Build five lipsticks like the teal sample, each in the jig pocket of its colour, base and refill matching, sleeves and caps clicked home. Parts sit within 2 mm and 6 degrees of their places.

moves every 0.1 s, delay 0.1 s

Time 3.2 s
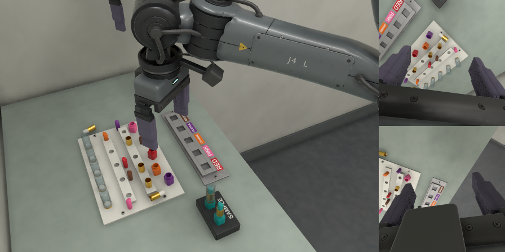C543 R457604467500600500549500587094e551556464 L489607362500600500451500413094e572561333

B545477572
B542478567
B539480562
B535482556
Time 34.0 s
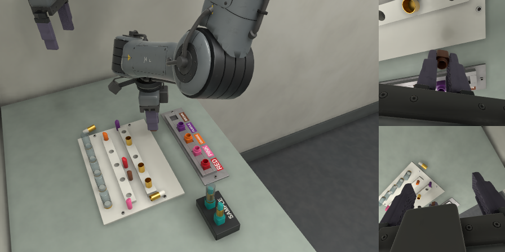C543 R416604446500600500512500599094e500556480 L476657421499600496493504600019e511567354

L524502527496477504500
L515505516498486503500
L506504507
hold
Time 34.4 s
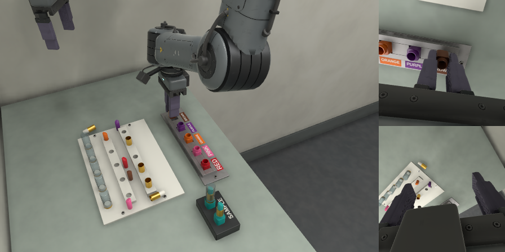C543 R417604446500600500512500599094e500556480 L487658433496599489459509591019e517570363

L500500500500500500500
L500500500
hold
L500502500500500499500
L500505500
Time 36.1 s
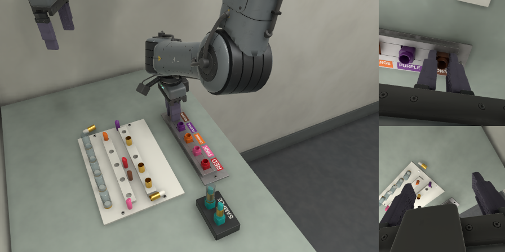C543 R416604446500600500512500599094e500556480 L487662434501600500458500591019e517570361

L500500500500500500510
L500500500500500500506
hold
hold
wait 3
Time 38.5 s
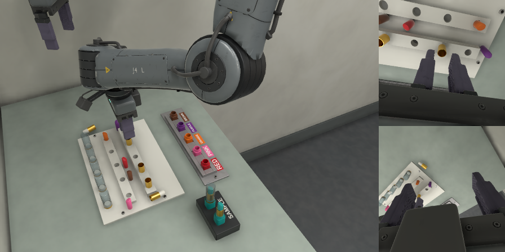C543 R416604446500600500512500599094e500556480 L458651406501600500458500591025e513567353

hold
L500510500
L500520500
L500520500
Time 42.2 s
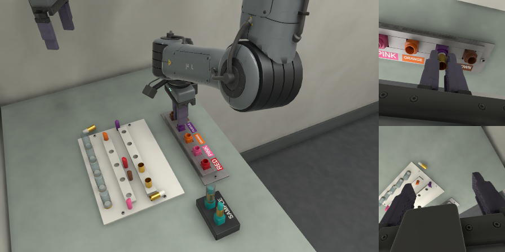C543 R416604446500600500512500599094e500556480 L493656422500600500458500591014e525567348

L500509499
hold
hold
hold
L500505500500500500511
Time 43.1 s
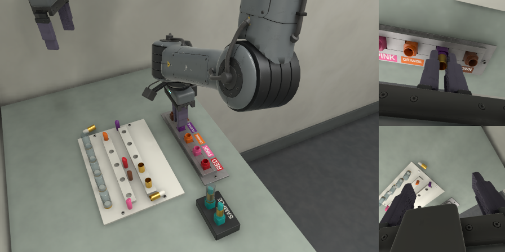C543 R416604446500600500512500599094e500556480 L493657422501600501458500591014e524568348

hold
hold
hold
L500488500
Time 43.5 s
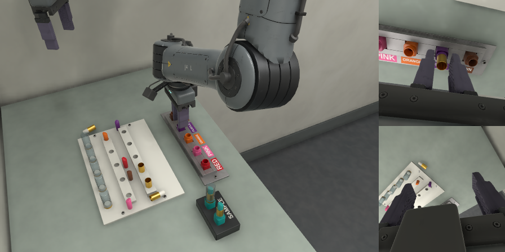C543 R416604446500600500512500599094e500556480 L493657422500600501458499591025e524567348

L500476499
L497478493
L491486484
L482494470e510497492
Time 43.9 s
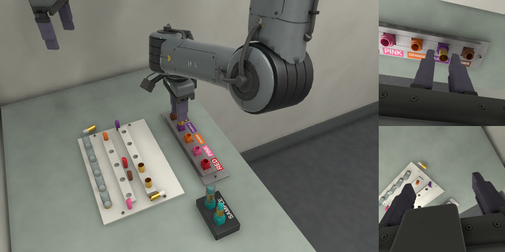C543 R417604446500600500512500599094e500556480 L492649420500600501458499591025e528567347

L475499457e505495486
L472500450e497492482
L469500449
L470502451499500500500
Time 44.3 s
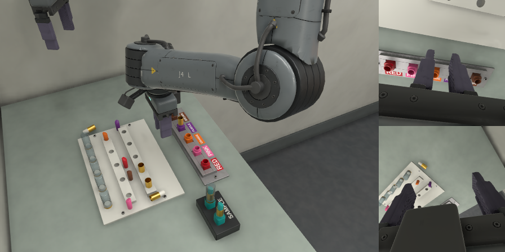C543 R416604446500600500512500599094e500556480 L481648401500600501458499591025e530565341

L473504454
L480506466
L487507478
L494506490
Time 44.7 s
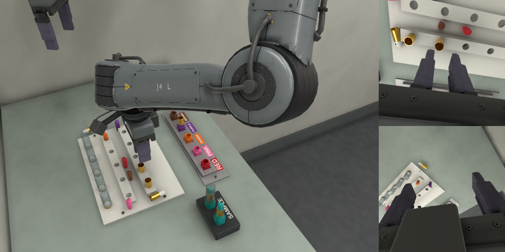C543 R416604446500600500512500599094e500556480 L470650384500600500458500591025e525561333

hold
hold
hold
L500510501
L500519501
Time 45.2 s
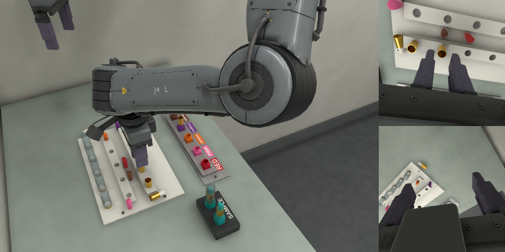C543 R416604446500600500512500599094e500556480 L469651382500600500458500591025e524560332

L500519501
L500516500501500500474
L500510500
L500505500
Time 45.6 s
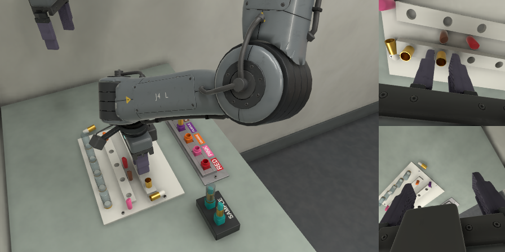C543 R416604446500600500512500599094e500556480 L469659382500600500458500591025e523560333

hold
hold
L500500500
hold
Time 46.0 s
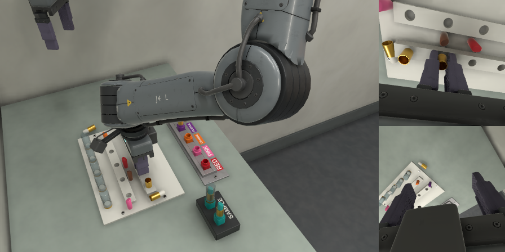C543 R416604446500600500512500599094e500556480 L469661382500600500458500591015e522560334

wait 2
L500488500e505501501
L500477500
L502480501
L504488504
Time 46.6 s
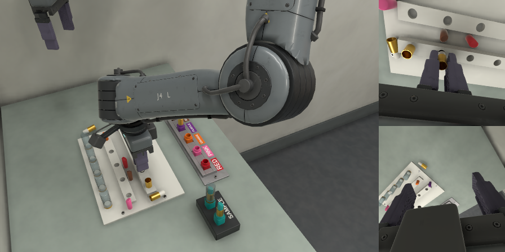C543 R417604446500600500512500599094e500556480 L469655382500600501458499591015e524560333

L514495514
L526498526
L536500535
L541501540
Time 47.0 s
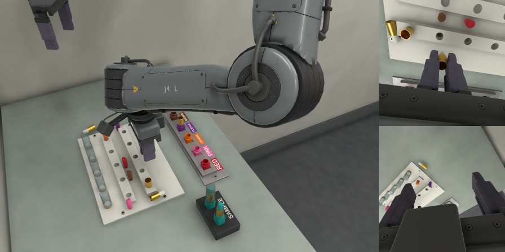C543 R416604446500600500512500599094e500556480 L475652388500600500458500591015e528561334

L542501541
L539500538
L529500529
L518500518
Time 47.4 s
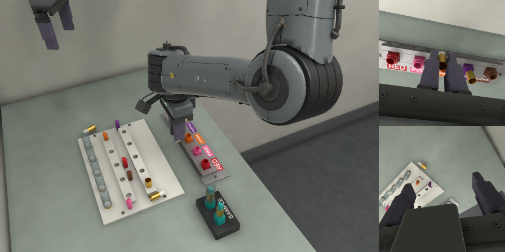C543 R417604446500600500512500599094e500556480 L493652405500600500458500591015e534563337

L508500508
hold
hold
hold
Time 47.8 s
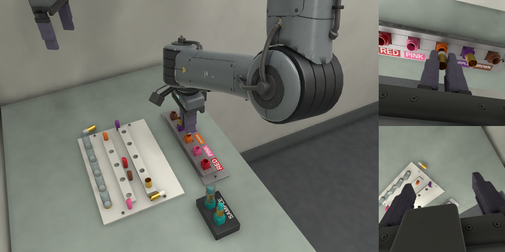C543 R416604446500600500512500599094e500556480 L498652410500600500458500591015e534564338

L500502500
L500504500
L500507499
L500509499
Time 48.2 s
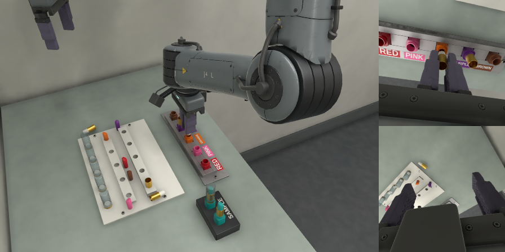C543 R416604446500600500512500599094e500556480 L498653410500600500458500591015e533564338

L499510500
L499510500
L500509501
L500508500
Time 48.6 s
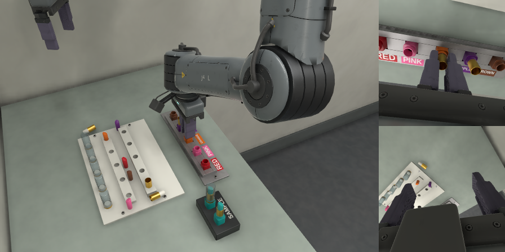C543 R416604446500600500512500599094e500556480 L498657410500600500458500591015e531564338

L501509500
hold
hold
hold
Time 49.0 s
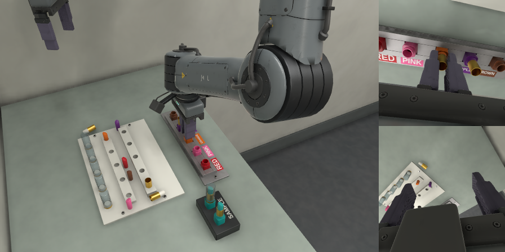C543 R416604446500600500512500599094e500556480 L498658410500600501458500591015e531564338

L501509500
L501510500
L501510500
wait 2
L501504500500500500511
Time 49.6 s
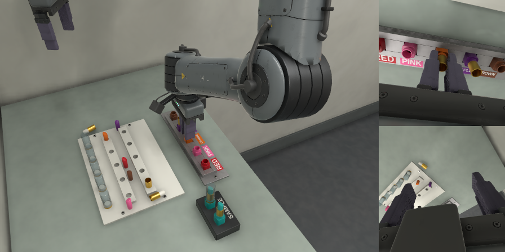C543 R416604446500600500512500599094e500556480 L498658410500600501458500591015e530564338

L501501500
hold
hold
L500501500
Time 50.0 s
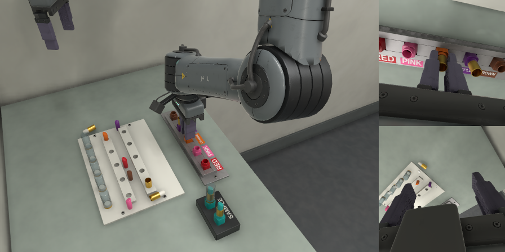C543 R416604446500600500512500599094e500556480 L498658410500600500458500591015e531564338

hold
hold
hold
L501487500
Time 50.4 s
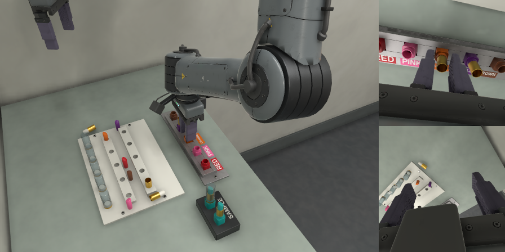C543 R416604446500600500512500599094e500556480 L498658410500600500458500591026e530564338

L500475499
L496476492e517499499
L491484484e516498498
L483492470
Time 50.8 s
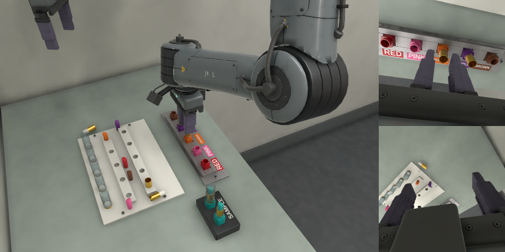C543 R416604446500600500512500599094e500556480 L497649408500600501458499591026e535563337

L475498457
L470500450
L470501449
L471502450499499500500
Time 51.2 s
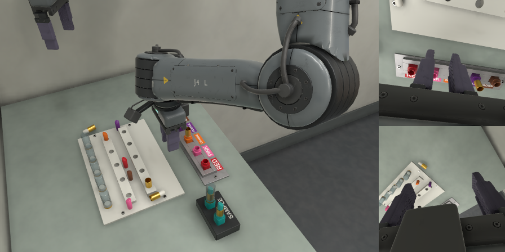C543 R416604446500600500512500599094e500556480 L486648389500600501458499591026e536560332

L473504454
L480506466e493493490
L488507479
L495506490
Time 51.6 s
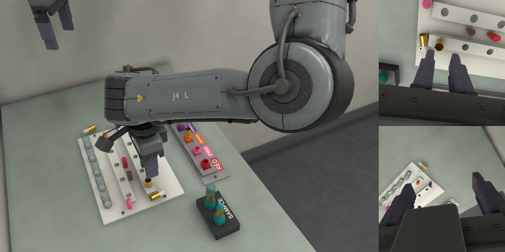C543 R416604446500600500512500599094e500556480 L475650372500600500457500590026e531555325

hold
hold
hold
hold
L500510500
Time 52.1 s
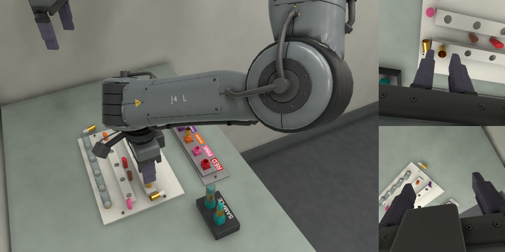C543 R416604446500600500512500599094e500556480 L474651370500600500457500590026e531555324

L500519500
L500520501
L500516501500500500474
L500510500
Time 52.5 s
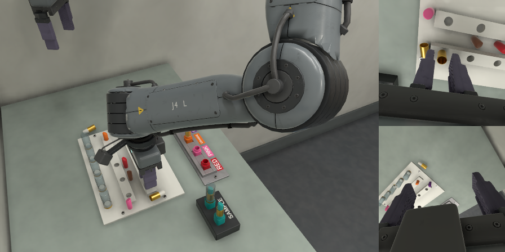C543 R416604446500600500512500599094e500556480 L474658370500600500457500590026e530556326

L500505500
hold
hold
hold
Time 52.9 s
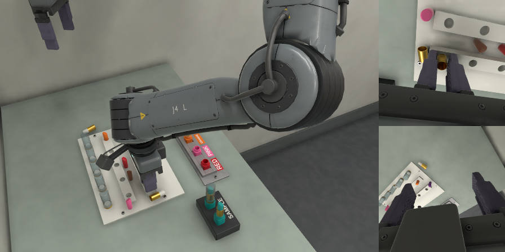C543 R416604446500600500512500599094e500556480 L474661370500600500457500590015e529557327

hold
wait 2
L500488500
L500477500
L501480501501499500500
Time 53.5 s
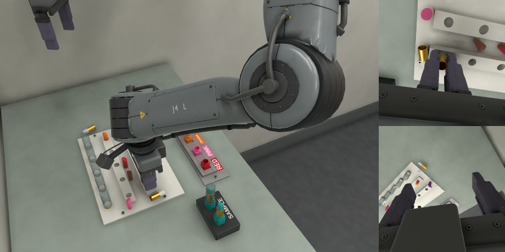C543 R416604446500600500512500599094e500556480 L475658370500600500457500590015e530556326

L505488504501497500500
L515495515500489500500
L525499526500480500500e525509514
L536501536500473500500
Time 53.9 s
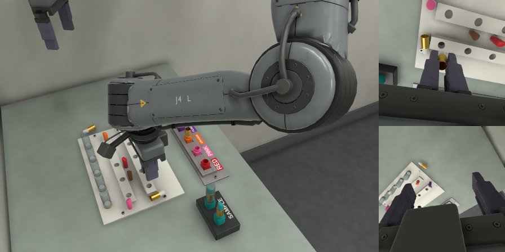C543 R416604446500600500512500599094e500556480 L477652373500600500450500587015e533556325

L542501540500469500500
L542500540500468500500
L539500538500470500500
L529500528500477500500
